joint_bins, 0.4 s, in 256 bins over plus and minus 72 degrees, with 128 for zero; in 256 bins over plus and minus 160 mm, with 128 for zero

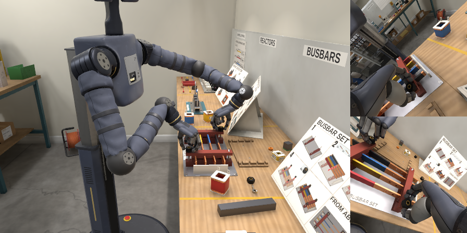R joints 24 22 -69 127 -3 -99 65, 364 -18 941, 0 0 -100, 99 10 0, 28, tips 16 25 124, 25 68 126, 6 68 126, -10 43 56, -22 42 51. L joints 67 35 -84 70 99 -105 -138, 481 240 941, 0 0 -100, 99 11 0, 27, tips 15 -26 124, 24 -68 125, 7 -68 125, -10 -43 56, -22 -42 51. Torso joints 819. Base. Camera 559 -986 1464, -24 90 -36, 97 25 -1

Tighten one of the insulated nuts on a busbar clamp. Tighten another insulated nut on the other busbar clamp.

142 148 125 130 165 169 88 96 127 127 128 127 131 128 128 131 128 128 126 132 128 127 132 120 141 139 135 140 150 171 95 128 131 128 128 125 128 128 126 128 128 129 133 128 129 131 128 128 128 128
